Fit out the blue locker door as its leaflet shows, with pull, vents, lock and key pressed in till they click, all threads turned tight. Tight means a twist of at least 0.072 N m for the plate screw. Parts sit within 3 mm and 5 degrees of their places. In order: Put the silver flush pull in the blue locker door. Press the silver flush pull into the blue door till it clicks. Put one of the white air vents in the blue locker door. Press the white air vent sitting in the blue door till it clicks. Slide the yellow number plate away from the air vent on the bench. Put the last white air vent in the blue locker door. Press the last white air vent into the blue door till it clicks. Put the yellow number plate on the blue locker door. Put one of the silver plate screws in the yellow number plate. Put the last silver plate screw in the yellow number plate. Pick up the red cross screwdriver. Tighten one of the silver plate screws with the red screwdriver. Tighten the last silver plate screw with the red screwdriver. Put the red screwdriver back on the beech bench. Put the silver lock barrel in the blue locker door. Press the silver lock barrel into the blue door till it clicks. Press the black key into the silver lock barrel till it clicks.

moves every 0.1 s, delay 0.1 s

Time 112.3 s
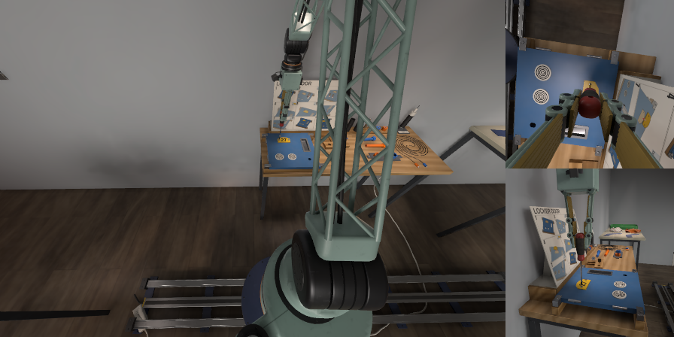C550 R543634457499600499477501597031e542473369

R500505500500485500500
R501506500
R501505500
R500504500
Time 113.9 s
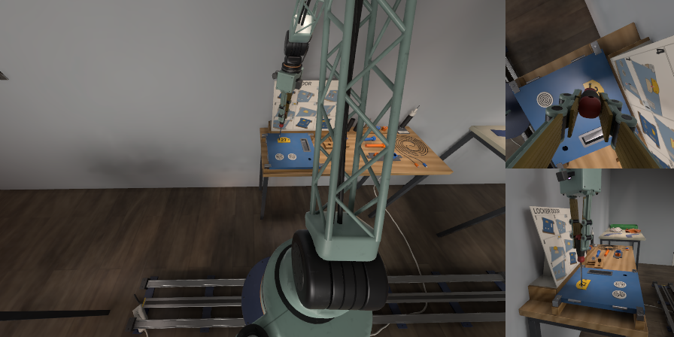C550 R543635457498600500572501570031e543472369

R499504500500538500500
R499504500500527500500
R500504500500518501500
R500504500500514501500
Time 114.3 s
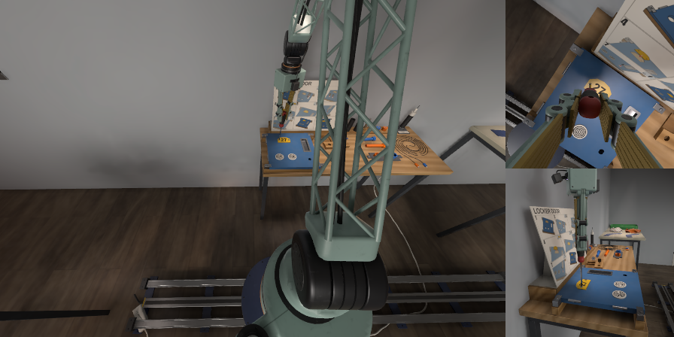C550 R543635457499600501591501541031e542472368

R500504501500514501500
R499504501500514500500
R500504500500514501500
R499504500500519501500
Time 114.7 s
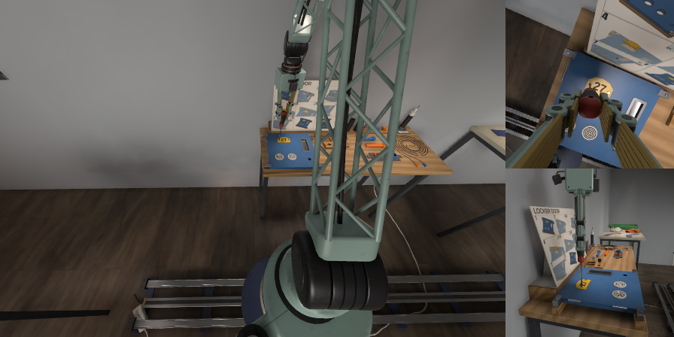C550 R543635457499600501598501522031e542472368

R500504500500529501500
R499504500500536500500
R499503501500539501500
R499503500500539501500
